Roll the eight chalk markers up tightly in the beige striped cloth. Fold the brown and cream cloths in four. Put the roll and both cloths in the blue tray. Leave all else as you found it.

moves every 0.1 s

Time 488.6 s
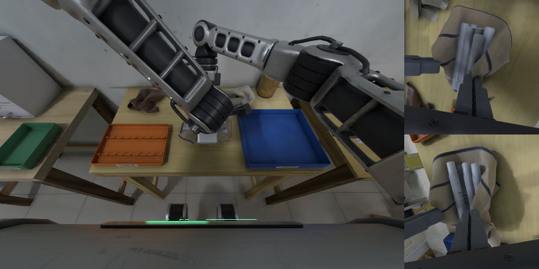C556 R502587333500587450500550587002e552536309 L502587317500586550500550414002e452488299 E500556

R500494500 L500494500
R500496500 L500496500
L500498500
hold
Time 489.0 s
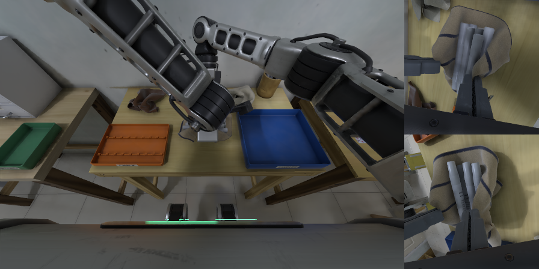C556 R502585333500587450501550587002e553535309 L502585317500587550500550413002e451487298 E500556

hold
hold
hold
hold
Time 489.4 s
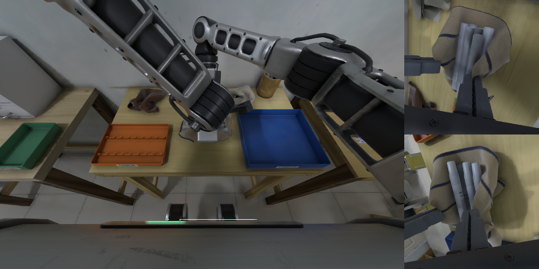C556 R502585333500587450501550587002e553535309 L502585317500586550500550414002e451487298 E500556

hold
hold
hold
hold
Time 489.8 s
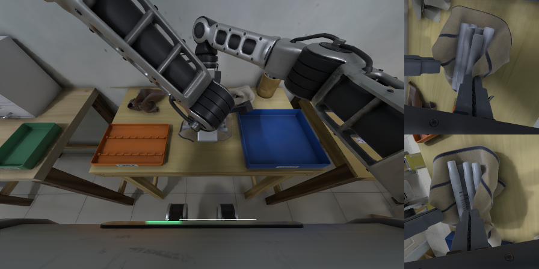C556 R502585333500587450501550587002e553535309 L502585317500586550500550414002e451487298 E500556

hold
hold
hold
hold
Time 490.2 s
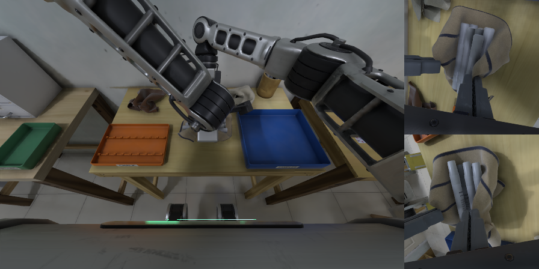C556 R502585333500587450501550587002e553535309 L502585317500586550500550414002e451487298 E500556

hold
hold
hold
hold
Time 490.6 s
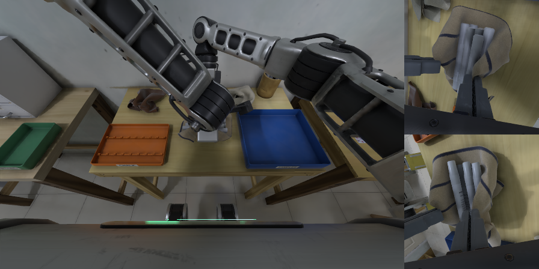C556 R502585333500587450501550587002e553535309 L502585317500586550500550414002e451487298 E500556

hold
hold
hold
hold
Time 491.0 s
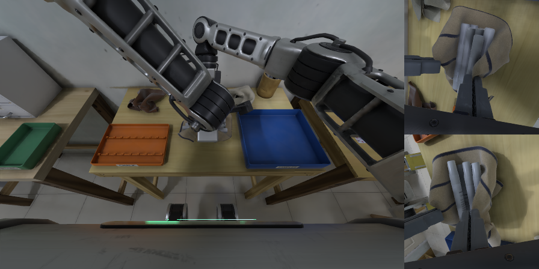C556 R502585333500587450501550587002e553535309 L502585317500586550500550414002e451487298 E500556

hold
hold
hold
hold
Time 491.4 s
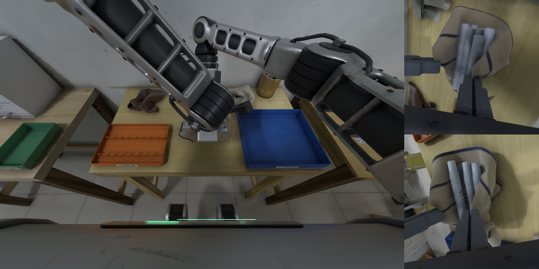C556 R502585333500587450501550587002e553535309 L502585317500586550500550414002e451487298 E500556

hold
hold
hold
hold
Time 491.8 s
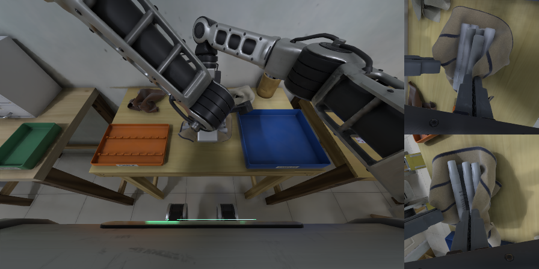C556 R502585333500587450501550587002e553535309 L502585317500586550500550414002e451487298 E500556

hold
hold
hold
hold
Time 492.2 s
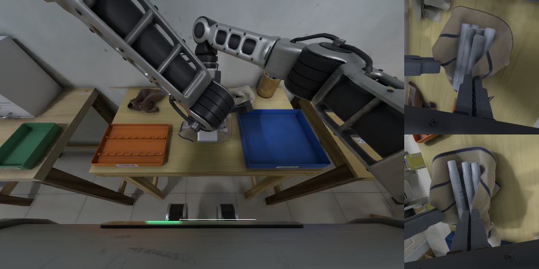C556 R502585333500587450501550587002e553535309 L502585317500586550500550414002e451487298 E500556

hold
hold
hold
hold
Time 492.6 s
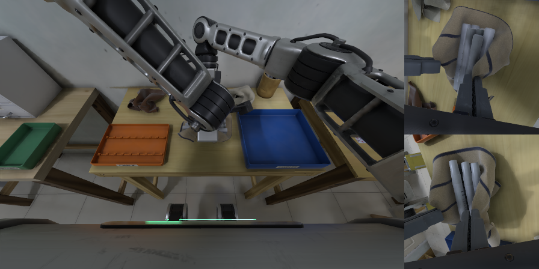C556 R502585333500587450501550587002e553535309 L502585317500586550500550414002e451487298 E500556

hold
hold
hold
hold
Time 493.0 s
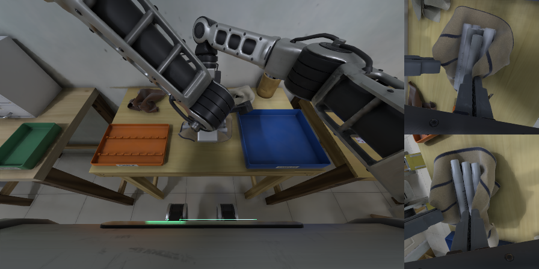C556 R502585333500587450501550587002e553535309 L502585317500586550500550414002e451487298 E500556

hold
hold
hold
hold
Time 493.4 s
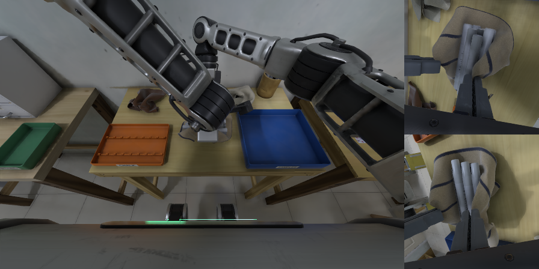C556 R502585333500587450501550587002e553535309 L502585317500586550500550414002e451487298 E500556

hold
hold
hold
hold
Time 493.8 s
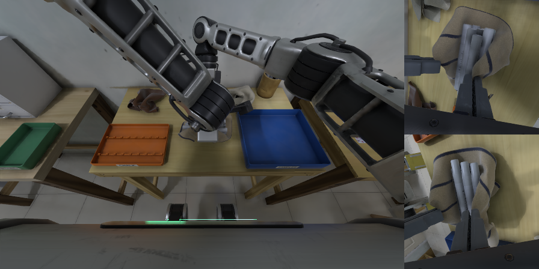C556 R502585333500587450501550587002e553535309 L502585317500586550500550414002e451487298 E500556

hold
hold
hold
hold
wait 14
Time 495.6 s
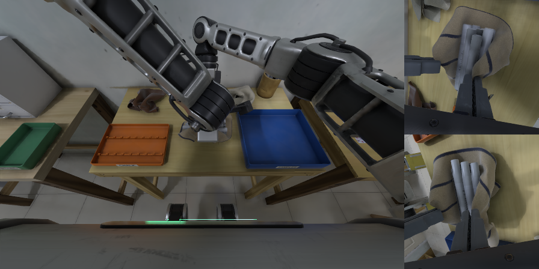C556 R502585333500587450501550587002e553535309 L502585317500586550500550414002e451487298 E500556

R502495500500503500500 L500495500500503500500
R503491499500506500500 L500491499500506500500
R504489499500507500500 L501489499500507500500
R505489499500507500500 L501490499500507500500
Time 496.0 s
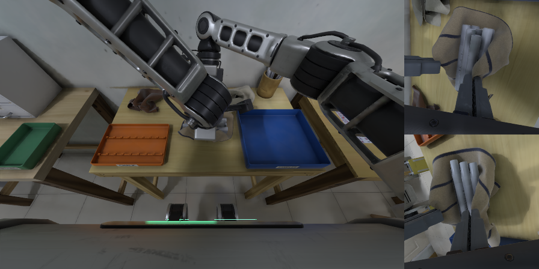C556 R503582333496587450506550586002e556534309 L502582317503587550494550414002e448485297 E500556

R506490499499507500500 L501490499500507500500
R505492498499507500500 L502491499500507500500
R506494498500507500500 L502494500500507500500
R507495499500507500500 L502496500500507500500
